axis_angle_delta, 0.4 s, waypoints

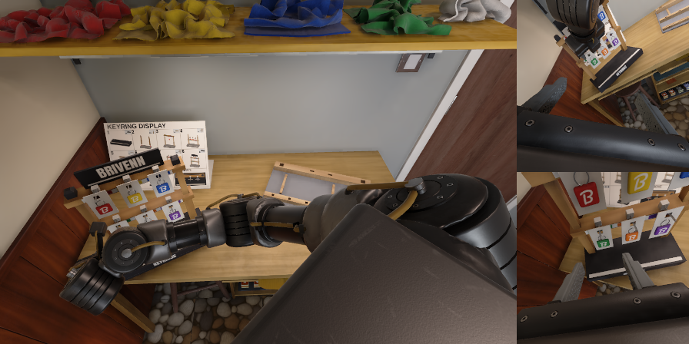R 581 -20 234, 73 -23 -64, -31 -95 0, 61. L 341 138 268, 75 -59 -30, -59 -40 -69, 110. Base. Head -45 46. Camera 107 -57 825, 49 -49 -72, -71 -71 0

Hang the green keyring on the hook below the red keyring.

done
